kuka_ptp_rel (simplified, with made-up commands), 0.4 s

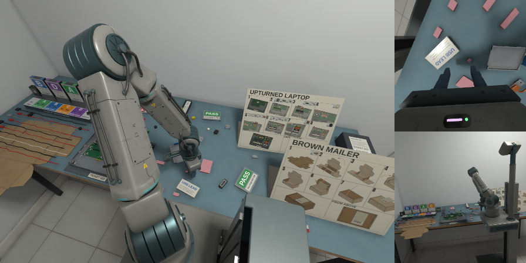R joints 47 37 -44 144 75 26 -18, 81 -300 67, 1 -1 -100, 66 -76 1, 49. Torso joints 563. Base. Head -74 49. Camera -56 75 771, 18 -64 -75, -96 -27 0

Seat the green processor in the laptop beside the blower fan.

PTP_REL {A1 17.74, A2 3.31, A3 -4.49, A4 0.18, A5 3.82, A6 4.06, A7 -10.15}
